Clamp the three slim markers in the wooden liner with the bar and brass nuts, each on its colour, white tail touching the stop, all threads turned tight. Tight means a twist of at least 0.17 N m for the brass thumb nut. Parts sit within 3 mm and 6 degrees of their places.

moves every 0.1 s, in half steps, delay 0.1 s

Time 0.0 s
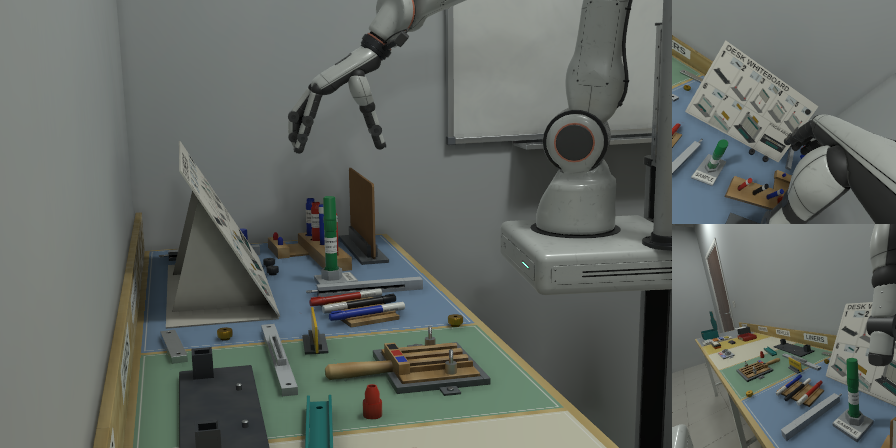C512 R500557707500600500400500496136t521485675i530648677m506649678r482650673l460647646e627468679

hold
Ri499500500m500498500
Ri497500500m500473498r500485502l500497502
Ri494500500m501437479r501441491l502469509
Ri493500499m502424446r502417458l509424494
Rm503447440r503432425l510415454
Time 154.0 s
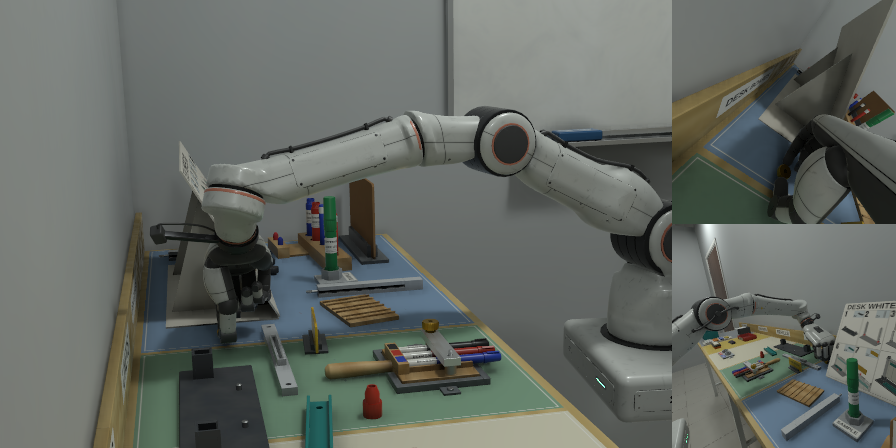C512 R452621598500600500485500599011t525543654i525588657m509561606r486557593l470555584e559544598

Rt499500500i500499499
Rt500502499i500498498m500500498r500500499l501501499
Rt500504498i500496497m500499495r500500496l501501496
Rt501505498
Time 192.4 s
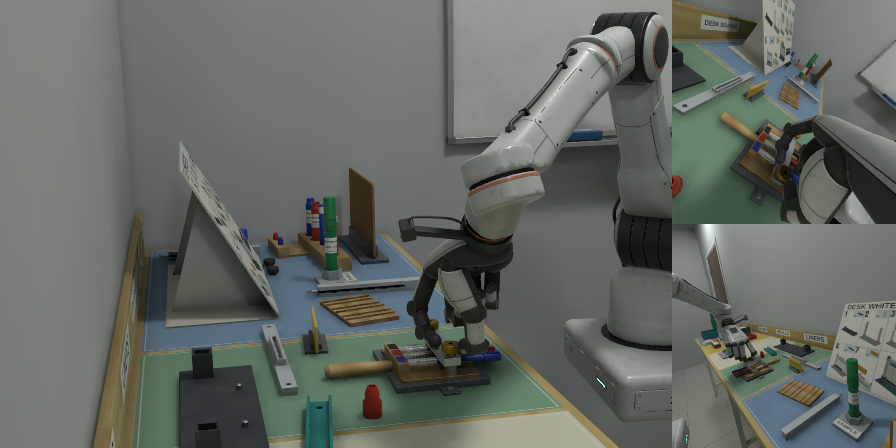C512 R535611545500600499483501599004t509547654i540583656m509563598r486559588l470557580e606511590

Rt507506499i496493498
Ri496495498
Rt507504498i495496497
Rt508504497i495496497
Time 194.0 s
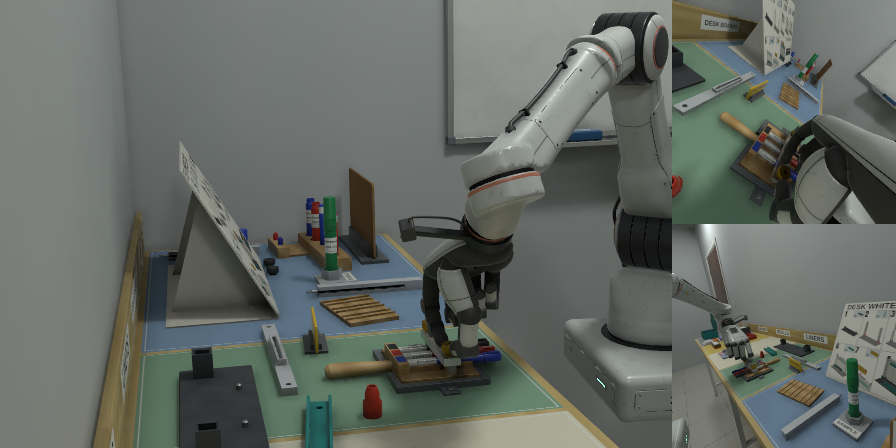C512 R535611545500600499484501599014t519540654i531589656m509563598r486559588l470557580e606511590

Rt492506500i507494500
Rt499507499i500493499
Rt505509498i495491497
Rt506509498i495492497
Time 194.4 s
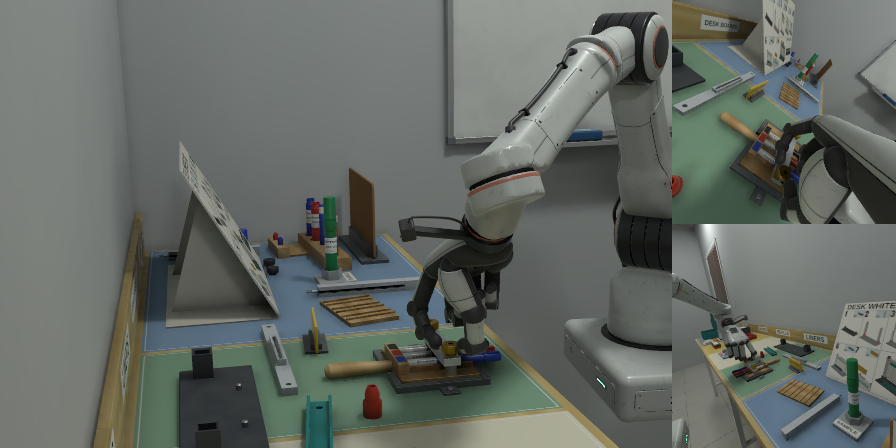C512 R535611545500600499484501599003t510548654i539581656m509563598r486559588l470557580e606511590

Rt506506499i496495498
Rt507505499
Rt508504498i495496497
Rt509504498i495496497
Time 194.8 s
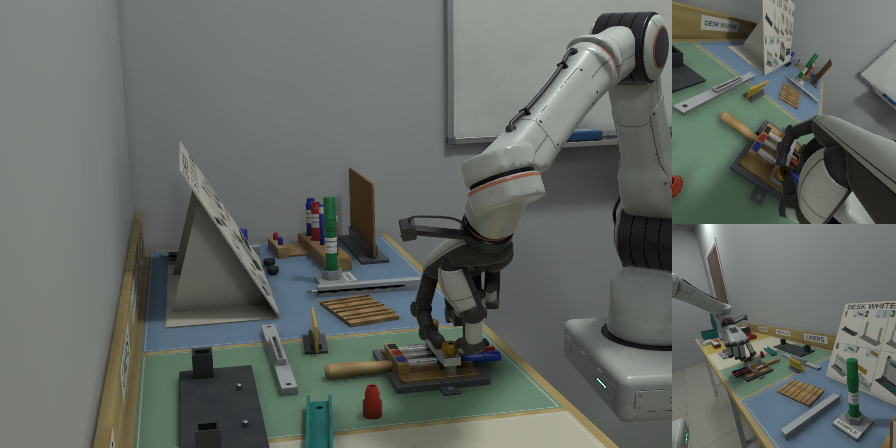C512 R535611545500600499483501599002t512549655i537581657m509563598r486559588l470557580e606511590

Rt509504497i494496497
Rt509505497i494495497
Rt509506497i494495497
Rt509507497
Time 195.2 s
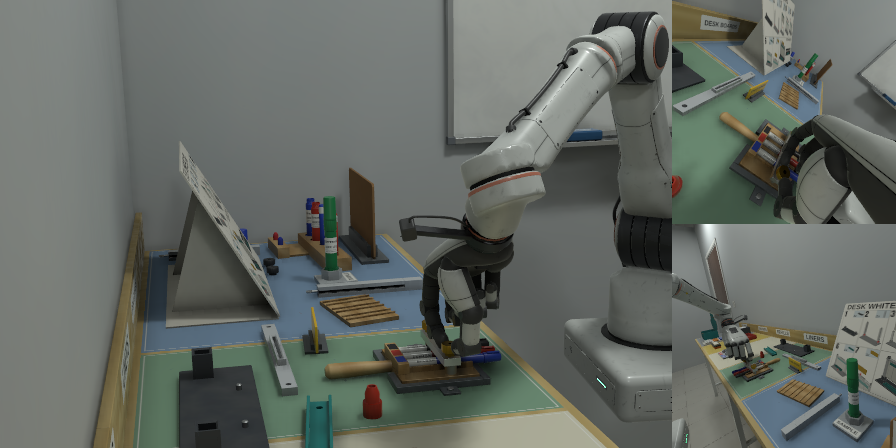C512 R535611546500600499483501599007t519545654i529584657m509563598r486559588l470557580e606510590

Ri498494497
Rt503498500i499502500
Rt501495500i500505500
Rt499495500
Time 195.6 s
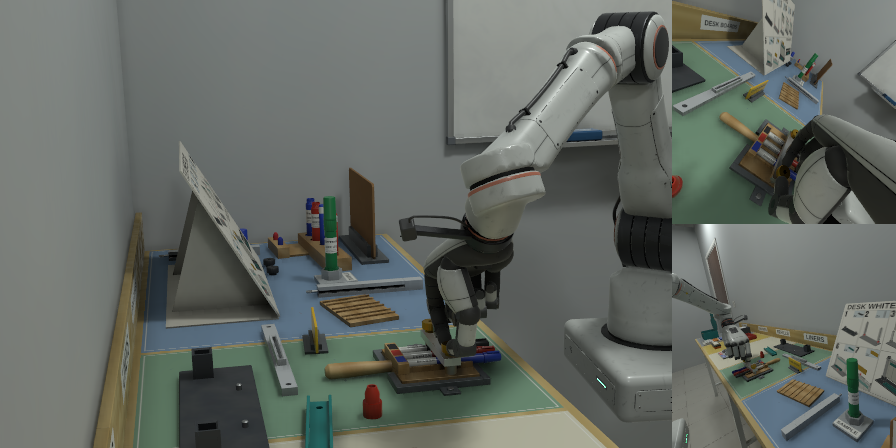C512 R535611545500600499483501599010t525543654i525586657m509563598r486559588l470557580e606510590

Rt494498500i505502500
Rt488502500i510498500
Rt486505500i513495499
Rt490506500i510494499
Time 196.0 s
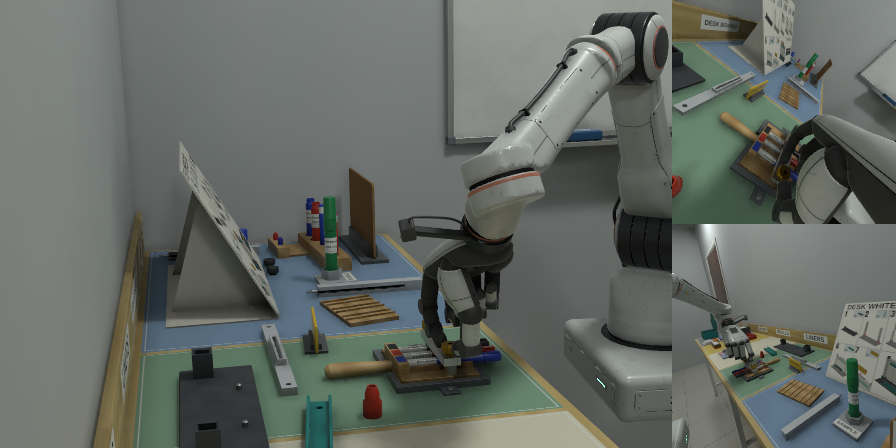C512 R535611545500600499484501599013t516541654i534588657m509563598r486559588l470557580e606511590

Rt497507500i503494499
Rt503508499i497492499
Rt506509498i495491498
Rt507506498i496494498
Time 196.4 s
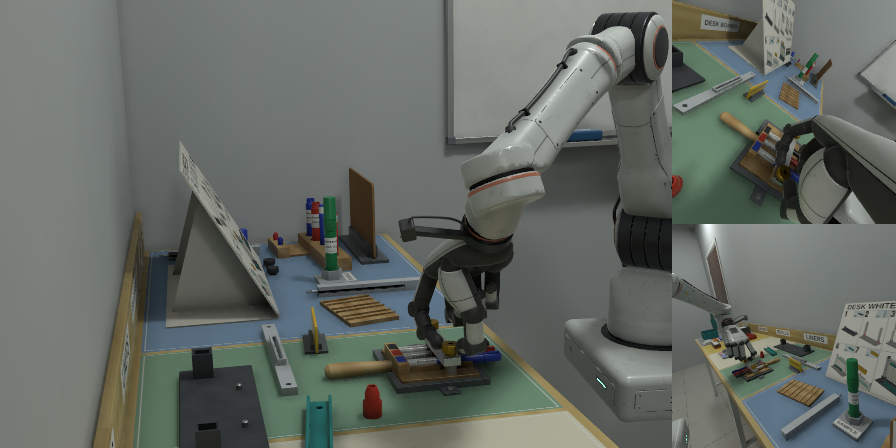C512 R535611545500600499484501599001t510549654i538580656m509563598r486559588l470557580e606511590

Ri496495497
Rt507505498i495496497
Rt508505498i495496497
Rt509505497i494496496
